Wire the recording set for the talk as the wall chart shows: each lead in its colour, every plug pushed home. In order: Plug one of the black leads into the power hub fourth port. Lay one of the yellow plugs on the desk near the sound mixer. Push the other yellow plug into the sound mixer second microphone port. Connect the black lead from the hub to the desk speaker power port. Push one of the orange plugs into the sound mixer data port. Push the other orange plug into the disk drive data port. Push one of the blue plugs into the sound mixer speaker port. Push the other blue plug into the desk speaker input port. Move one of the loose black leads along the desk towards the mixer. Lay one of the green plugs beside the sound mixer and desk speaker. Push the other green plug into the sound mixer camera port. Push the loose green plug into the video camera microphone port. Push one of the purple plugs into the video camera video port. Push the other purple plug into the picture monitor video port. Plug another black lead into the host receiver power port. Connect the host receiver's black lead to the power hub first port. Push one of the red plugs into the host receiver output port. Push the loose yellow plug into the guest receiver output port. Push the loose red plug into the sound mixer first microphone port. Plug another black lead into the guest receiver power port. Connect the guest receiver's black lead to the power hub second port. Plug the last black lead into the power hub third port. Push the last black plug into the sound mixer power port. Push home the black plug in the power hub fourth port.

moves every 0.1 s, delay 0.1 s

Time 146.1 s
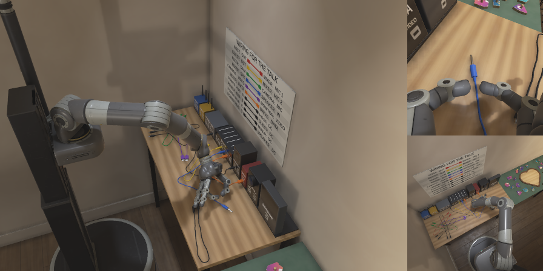C540 R520835537537568436421487440014t500481658i530624657m500517660r470625657e456711533

R507517486e499517490
R504514493e499514493
R501510498
R500506500
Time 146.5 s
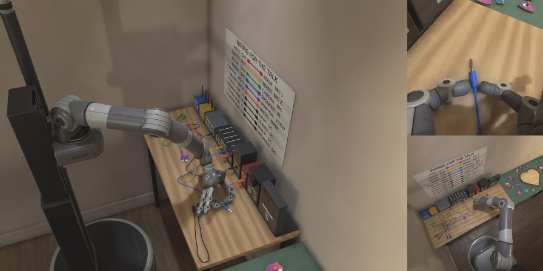C540 R523842532538568437422487439014t500481658i530624657m500517660r470625657e456718530

R500504500
hold
Rr500499501
Rt500504500m500496500
Rt500505500m500495500
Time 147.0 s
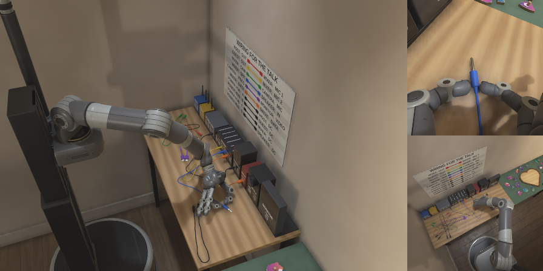C540 R523843532538567437422486439013t500481657i530624657m500517660r470626656e456719530

Rm500495500
Rt500504500m500495500
Rt500503498i500499501m500493496r500497502
Ri500498502m500494497r500496503
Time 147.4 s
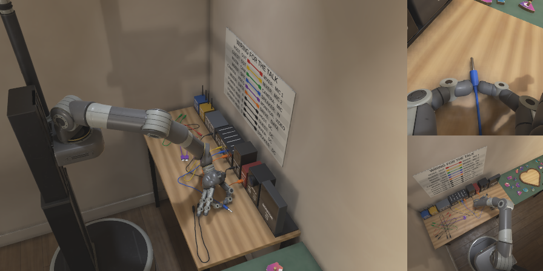C540 R523843532538567437422486439007t500484658i530624657m500514661r470626656e456719530

Rt500503498i500497503m500493497r500495504
Rt500504498i500497503m500493497r500493506
Rt500505498i500497503m500492496r500494505
Ri500497502r500493506
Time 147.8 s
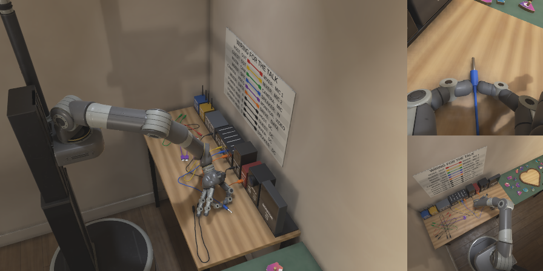C540 R523843532538567437422486439007t500484658i530622660m500513660r470625656e456719530

Rt500506497i500498502m500491495
Ri500498502m500490495r500493506
Rt500507496i500496503m500489494r500493506
R500493503502500501500i500498501
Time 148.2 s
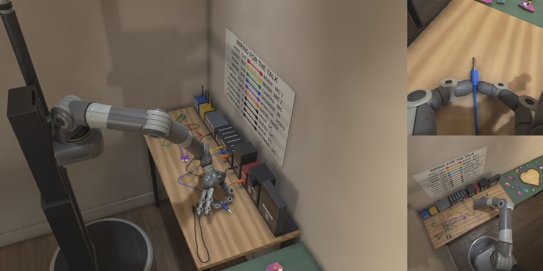C540 R523843532538568437422486439006t500484658i530619662m500513660r470624657e456719530

R499480506505500502500t500508496m500488494r500492506
R499473512508495504500i500503497m500487493r500492506
R497474518510488508500t500509495i500504497m500486492r500492506e487470475
R496479523509481509500i500504497e485475472
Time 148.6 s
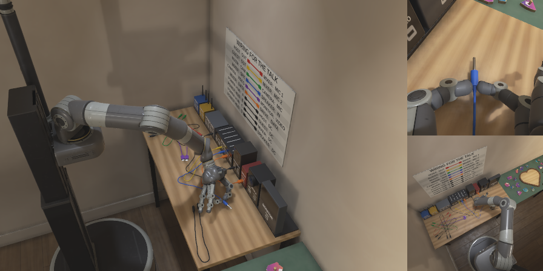C540 R523836535537573442425487435006t500484658i530611668m500513660r470616664e454711527

R496484527508476508500t500510494m500485491r500494504e485480474
R496489530506473506500i500503498m500484491e487487478
R497492530504471503500m500484490r500497502e488491480
R498496530502470500500t500511493i500502499m500483490r500497501e490497482
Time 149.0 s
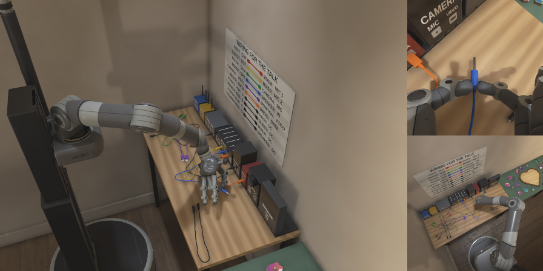C540 R521829547543583465453487413006t500484658i530612667m500513660r470608669e448702516

R499498529501470497500e491501483
R499501526501473495500t500512493i500499500m500482489r500498501e492506483
R500503523501476493500e493511483
R501505520502479492500t500513492i500496502m500480488r500498502e493516482
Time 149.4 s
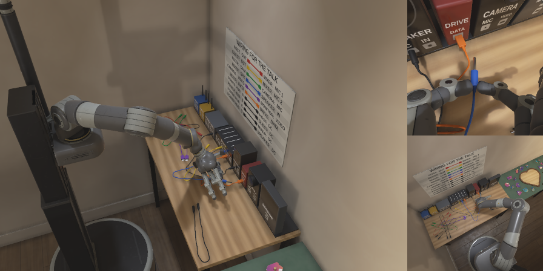C540 R521828560556582487494489401006t500484659i530613666m500513660r470605670e444701510

R502506518502482492500i500493504m500480487r500497502e492523479
R504507516502484491500t500514491i500492505m500479486r500497502e491526478
R505508514503486491500i500492505m500478486r500497501e491528480
R508510512503490493500e494529486
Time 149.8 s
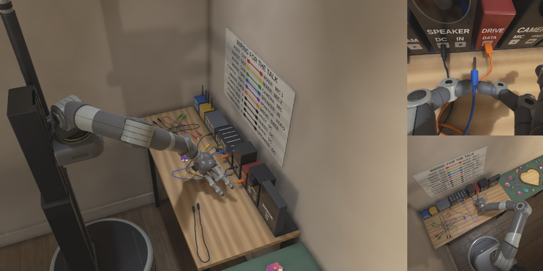C540 R522830569566575506521489403006t500484659i530607670m500513660r470603672e442710502

R511512511503495494500t500515490i500495502m500477485r500498501e498531493
R508510507502498496500
R503505503t500516490i500497501m500476484r500497502
Ri500498501
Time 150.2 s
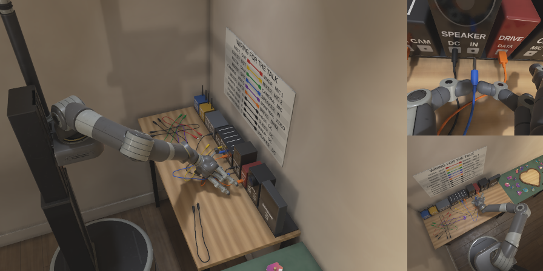C540 R526834573571569515529490405006t500484659i530600674m500513660r470601673e441720499

Rt500513492i500496502m500480488r500495502
Rt500510494i500493503m500485492r500494503
R503500501502498501500t500508495i500495502m500487493r500495502
R507501502505495502500i500498501r500498501
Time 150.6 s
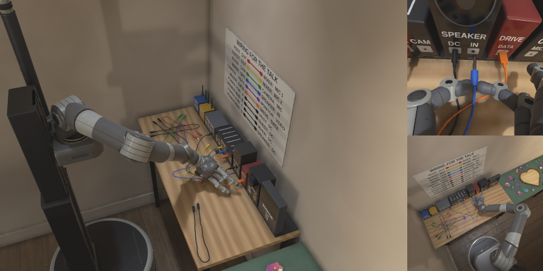C540 R526834574571568515529491405006t500484659i530595676m500513661r470596676e441721499

R509501502504496502500t500510494i500501500m500485491
R507501501502498502500t500511493m500482489r500501499
R506500503t500510494i500499500m500485491
R508499504t500508495i500499500m500487493
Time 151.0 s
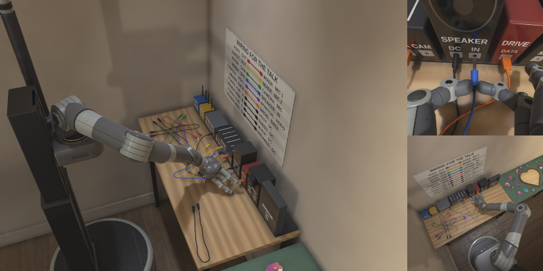C540 R529835574568570522534496406006t500484659i530594676m500513661r470593677e441720499

R507499503
Ri500501500
hold
hold
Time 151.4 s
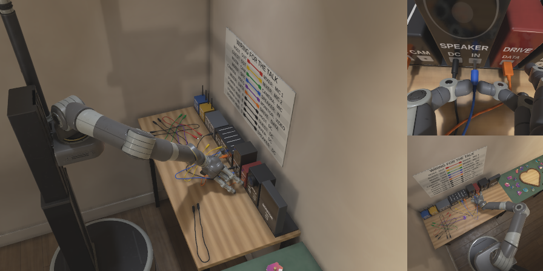C540 R532835576568570522534497406006t500484659i530593676m500513661r470594676e442719501

R500500499
R501500499
R503499501
R506498503
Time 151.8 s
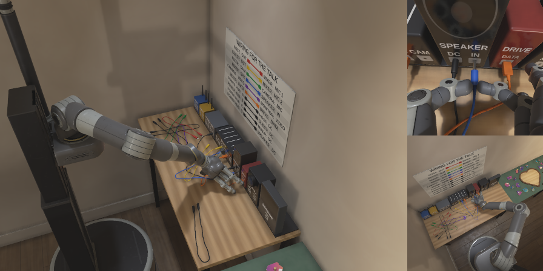C540 R532835575568570522534497406006t500484659i530594676m500513661r470594676e442719501

R507499502503500501500
R509500501505501501500t500510494m500484490
R509500501503503501500t500512493i500501500m500481489r500501500
R508499502501504500500t500514492m500479487
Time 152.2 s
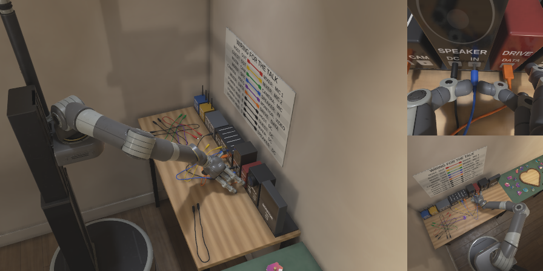C540 R534835576567570525533501406006t500484658i530594676m500513661r470594676e443720502

R510499503500503499500t500515490m500476484
R511501504500502499500t500517489m500474482
R511500503t500518489m500473481
R511498503i500499500
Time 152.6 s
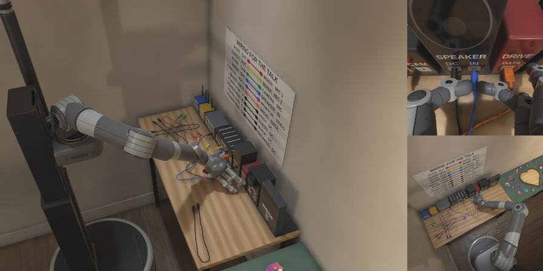C540 R535835577568570523530502405006t500484658i530595676m500513661r470595676e444721503

R511499502500501500500
R511501501499502499500
R511500500499501499500
R509499499499501500500
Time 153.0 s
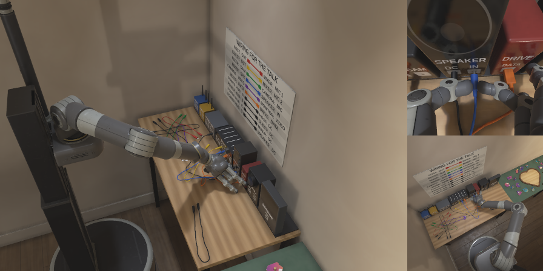C540 R537835578569570520526502404006t500484658i530596676m500513661r470595676e445721505

R506499499
R502500499
R502501499500499499500
hold
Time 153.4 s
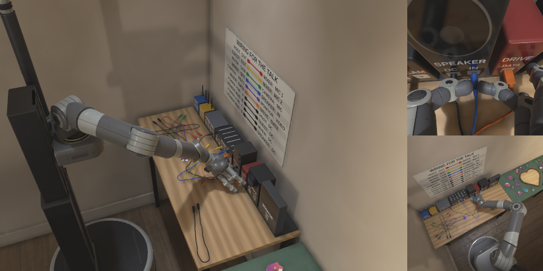C540 R537834578569570519525502403006t500485658i530595676m500514661r470595676e445721505

hold
R501500500
R501500500500500500500t500513492m500478486
R500500500t500504498i500499500m500492496
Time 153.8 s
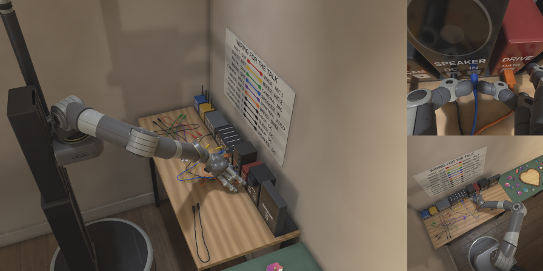C540 R537834578569569519525502403006t500485658i530595676m500514661r470595676e445721505

Rt500499500i500501500m500501500
Rt500498500i500501500m500502500
Rt500496500m500504500
Rt500495500m500505500
Rt500494500i500507496m500504499r500514492
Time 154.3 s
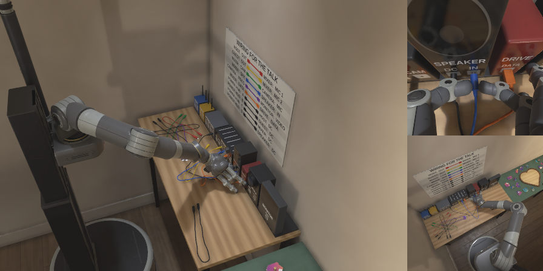C540 R537834578569569519525502403012t500482658i530595676m500517662r470595676e445721505

Rt500495500i500523486r500517491
Rt500496500r500517490
Rt500497500i500518488m500500499r500514490
Ri500511492r500513490
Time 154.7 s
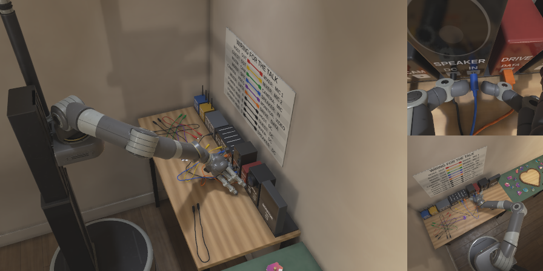C540 R537834578569569519525502403018t500478657i530616664m500519661r470612667e445721505

R497499499t500498501
R493499498500499499500i500503497r500506495
R490499496500496498500t500500501i500502498
R489499495500494498500t500502500i500503497
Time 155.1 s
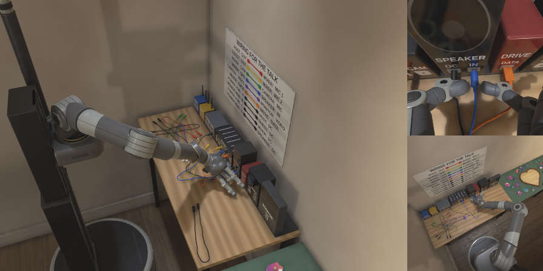C540 R535834577569569520526502404019t500477658i530622659m500519660r470624658e444721503

R494501496500496499500t500503500
R498503499
hold
R500501500
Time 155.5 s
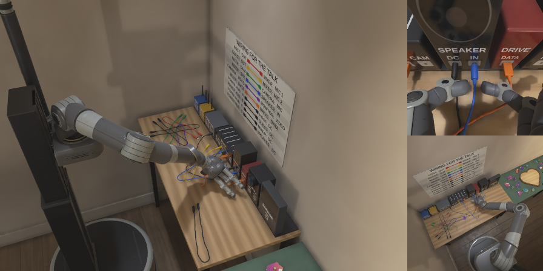C540 R533835576569568524531502405016t500479658i530622659m500519660r470624657e441722500

Rt500503500i500503497m500496500
Rt500504500m500495500
Rt500504500
Rt500504500i500503497m500495500
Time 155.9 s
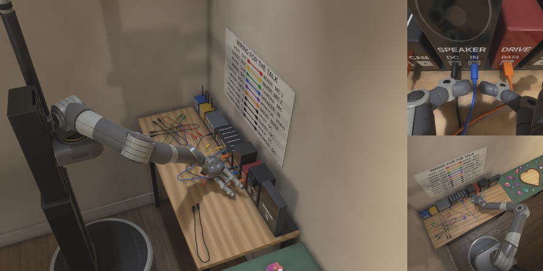C540 R533835576569568524531502405010t500482658i530622660m500515660r470624657e441722499

Rt500504500m500495500
Rt500504500m500495500
Rt500504500m500495500
Rt500504500
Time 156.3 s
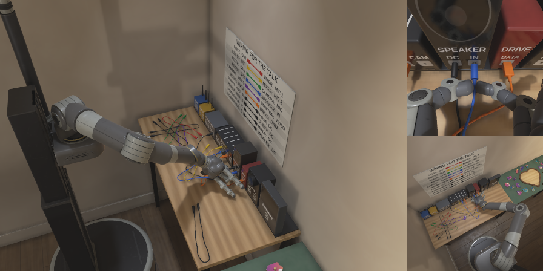C540 R533835576569568524531502405000t500486658i530621660m500509660r470624657e441722499

Rt500504500m500501500
Rt500502498i500503497m500495497r500499501
Rt500508494i500500499m500485490r500495504
Rt500513490i500497503m500476484r500493506
